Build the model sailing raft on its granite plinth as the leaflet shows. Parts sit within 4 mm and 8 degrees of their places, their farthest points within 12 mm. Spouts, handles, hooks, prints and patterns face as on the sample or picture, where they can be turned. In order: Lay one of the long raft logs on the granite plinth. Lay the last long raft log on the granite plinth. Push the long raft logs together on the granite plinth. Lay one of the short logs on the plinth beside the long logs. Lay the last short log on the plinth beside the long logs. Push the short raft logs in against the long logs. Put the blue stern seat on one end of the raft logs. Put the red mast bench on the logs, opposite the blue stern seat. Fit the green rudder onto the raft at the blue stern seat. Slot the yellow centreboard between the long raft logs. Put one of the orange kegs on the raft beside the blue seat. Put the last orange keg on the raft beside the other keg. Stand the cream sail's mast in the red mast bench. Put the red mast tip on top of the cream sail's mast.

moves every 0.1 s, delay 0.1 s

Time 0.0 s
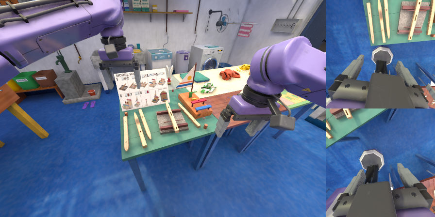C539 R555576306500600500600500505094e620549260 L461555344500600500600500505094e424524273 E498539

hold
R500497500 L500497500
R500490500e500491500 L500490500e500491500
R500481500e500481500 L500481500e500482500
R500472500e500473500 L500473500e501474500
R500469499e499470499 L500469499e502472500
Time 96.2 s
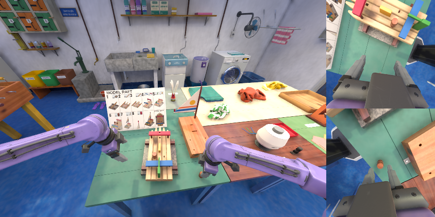C539 R548653306499600500525500597039e625593267 L448628319528595515528507404084e371571260 E498539

L424484498502487484500
L430487499502488485500
L447496500501491487500
L465503501501493490500
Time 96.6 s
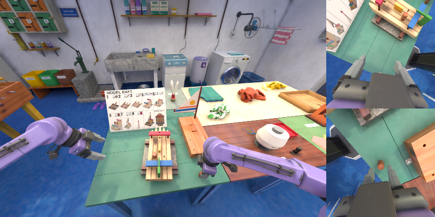C539 R549655306500600500524500597039e624594269 L424623319543588523542503409084e364582234 E498539

L482506500
hold
L498502500
hold
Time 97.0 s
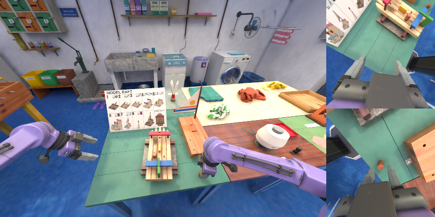C539 R548655306500600500524500597039e624594269 L418624319548584525546500411084e364585226 E498539

hold
R500507500
R500515500
R500522499
R500525500
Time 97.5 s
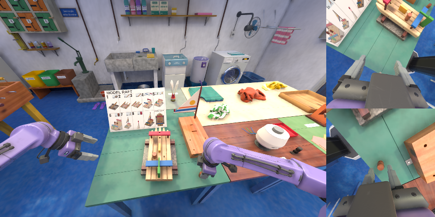C539 R549656306500600500524500597039e624594269 L418624319547584525546500411084e364585226 E498539

R500524500
R500522500
R500514500
hold
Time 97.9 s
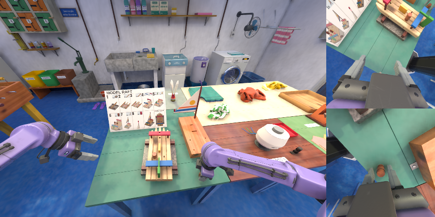C539 R548664306500600500525500597039e623597269 L418624319547584525546500411084e364585226 E498539

hold
hold
R500500500500500500461
hold
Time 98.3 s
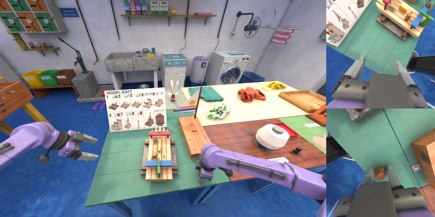C539 R548666306500600500524500597039e623597269 L418624319547584525546500411084e364585226 E498539

hold
hold
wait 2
R500490500
R500477500500499500500
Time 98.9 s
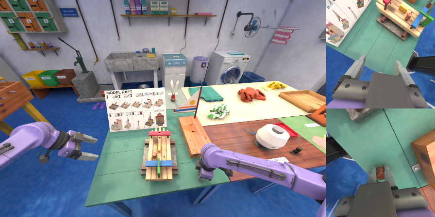C539 R548666306500600500524500597023e623597269 L418624319547584525546500411084e364585226 E498539

R499457500500497500500e503487500
R496442501500495500500e500483505
R483438506500493500500e491487520
R469443511500492500500
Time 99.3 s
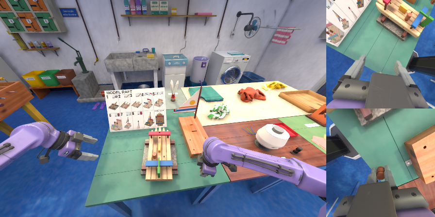C539 R548652306500600500521500598023e623594269 L418624319547584525546500411084e364585226 E498539

R460459514499493500500
R456473516499494500500
R450483518500495500500
R443486520500495500500e451499549
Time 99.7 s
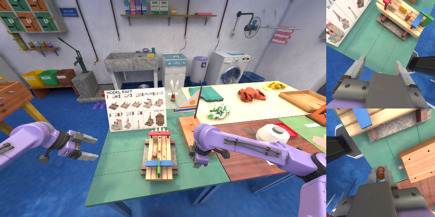C539 R535639310500600499514501599023e616591282 L418624319547584525546500411084e364585226 E498539

R439486521501494500500e445498547
R439487521500494500500e445497541
R444489519501495501500e447495533
R450493517501495501500e454499525
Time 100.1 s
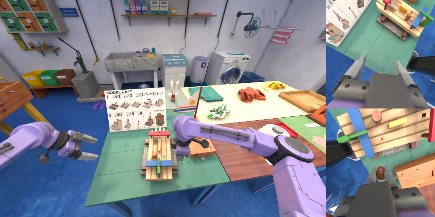C539 R516634317501600499507501600023e599590297 L418624319547584525546500411084e364585226 E498539

R456507515501495501500e459508518
R461521514500494501500e462518513
R472531510500495501500e475523506
R485531505e486523501
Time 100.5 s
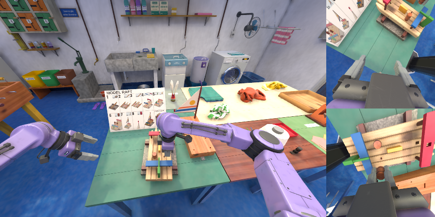C539 R502637322501600499501501600023e584591305 L418624319547584525546500411084e364585226 E498539

R495522502501498501500
hold
hold
R500502500
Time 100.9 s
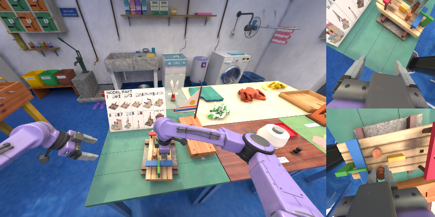C539 R499644323500600500499500600023e581596305 L418624319547584525546500411084e364585226 E498539

R500501500
hold
hold
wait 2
R500502500
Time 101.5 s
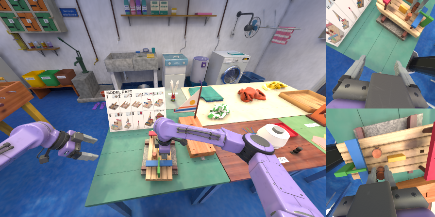C539 R499644323500600500499500600023e581597304 L418624319547584525546500411084e364585226 E498539

R500505500
R500508500
R500509500
R500509500
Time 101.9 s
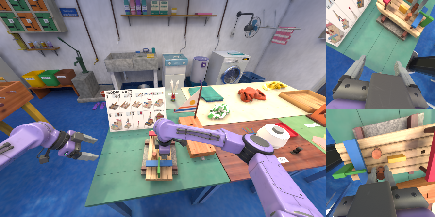C539 R499645323500600500499500600023e581597304 L418624319547584525546500411084e364585226 E498539

R500509500
R500509499
R500509500
R500508500
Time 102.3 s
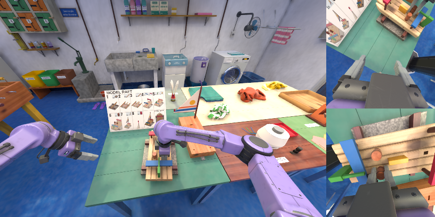C539 R499648323500600500499500600023e581599304 L418624319547584525546500411084e364585226 E498539

hold
hold
hold
R500503500
R500501500500500500510
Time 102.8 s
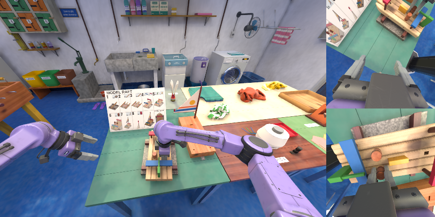C539 R499648323500600500499500600023e581599304 L418624319547584525546501411084e364585226 E498539

R500501500500500500508
R500497500500500500500
R500487500e500495501
R500474500e499487503
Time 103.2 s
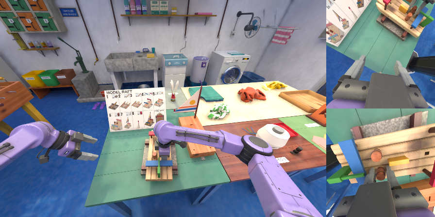C539 R499648323500600500499500600033e581599304 L418624319547584525546500411084e364585226 E498539

R500458500e499476505
R500447500e499466506
R500447500e499466505
R500456500
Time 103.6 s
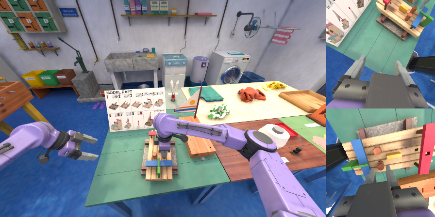C539 R499635323500600500499500600031e581592305 L418624319547584525546500411084e364585226 E498539

R500473499
hold
R500496500
hold
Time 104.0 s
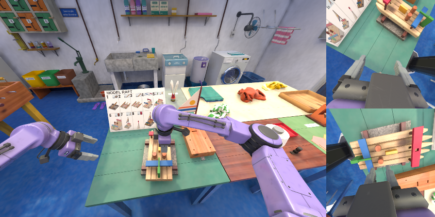C539 R499626323500600500499500600031e580585306 L418624319547584525546500411084e364585226 E498539

hold
hold
B503500500
B513500500
B528500500
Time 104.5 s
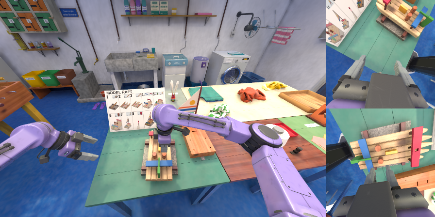C539 R499626323500600500499500600031e580585307 L418624319547584525546500411084e364585226 E498539

B542500500
B552500500
B558500500
B561500500
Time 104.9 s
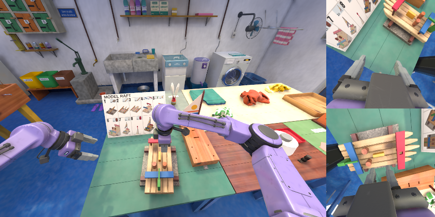C539 R499626323500600500499500600031e580585306 L418624319547584525546501411084e364585226 E498539

B560500500
B554500500
B545500500
B533500500
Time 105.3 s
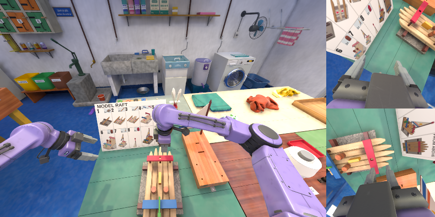C539 R499626323500600500499500600031e580585306 L418624319547584525546500411084e364585225 E498539

B519500500
hold
hold
hold
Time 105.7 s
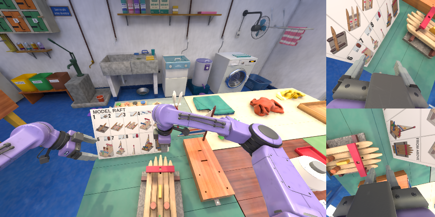C539 R499626323500600499499501600031e580585305 L418624318547584525546500411084e364585225 E498539

hold
hold
hold
hold
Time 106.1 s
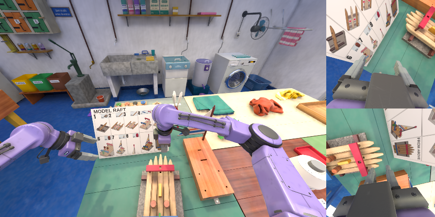C539 R499626323500600500499500600031e580585306 L418624319547584525546500411084e364585226 E498539

hold
E499507
E497529
E494560
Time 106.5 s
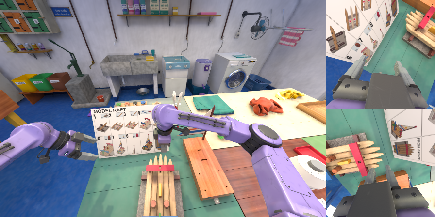C539 R499626323500600500498500600031e580585307 L418624319547584525546500411084e364585226 E498540

E491584
E490590
E492573
hold
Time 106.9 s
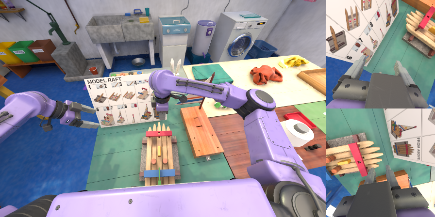C556 R496620325500600500496500600031e578579311 L415618319547584527549500413084e364579225 E496556

hold
hold
hold
hold
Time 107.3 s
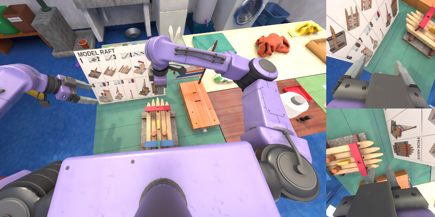C565 R495618327500600500494500600031e577576314 L414615320546584527550500414084e364577224 E495565

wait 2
R500490500 L497497496500504500500
R503478501500499500500 L494495491500508500500
R515463508500498500500e510476497 L489495484500511500500
R531453516500497499500e521473493 L485497479500514500500
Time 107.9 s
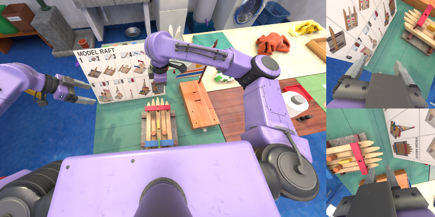C565 R495614328500600500493500600031e577574314 L412615318548584525546500411084e364577224 E495565

R546449523500497499500e529474489 L481498474500516500500
R555449528500497499500 L479498471500519500500
R560451531500497499500 L478499471500519499500
R562451533500497499503 L480500473500518498500
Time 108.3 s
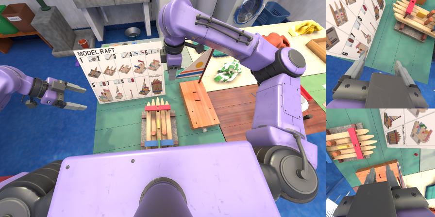C565 R509598335501600500490500600031e585566312 L406614310551584516529501404084e365579219 E495565

R563452534501497499500 L484503478500515498500
R563453534501497499500 L489505484500512499500
R563454535500496498500e519469479 L494505490
R563455536500496498500e513464479 L497503495499504500500
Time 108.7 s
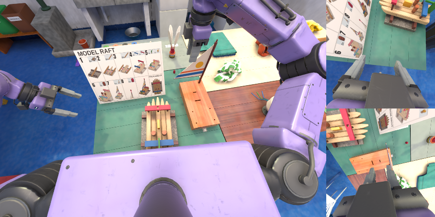C565 R530582346501600501487499599034e595557305 L401615303555583508513501401084e366580216 E495565

R561458536e508463480
R557464534501497499500e504468483
R543481525e503482489
R528498516501498499500
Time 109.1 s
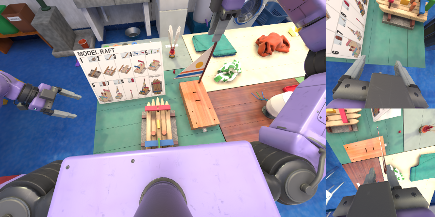C565 R549569358502600501483500599034e598546299 L401615302555583506510500401084e366580216 E495565

R514507508
hold
hold
L500500500
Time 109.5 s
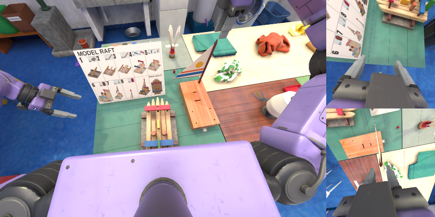C565 R554570361503600501482499598034e599545297 L401615302555583506511500401084e366580216 E495565

hold
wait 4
R500507500
R501516500
R502526500
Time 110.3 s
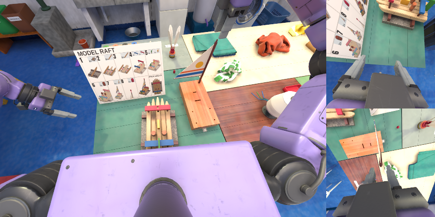C565 R554570361503600501482499598034e600545298 L401615302555583506511500401084e366580216 E495565

R502533501
R502536501
R501537500e510523501
R501532500
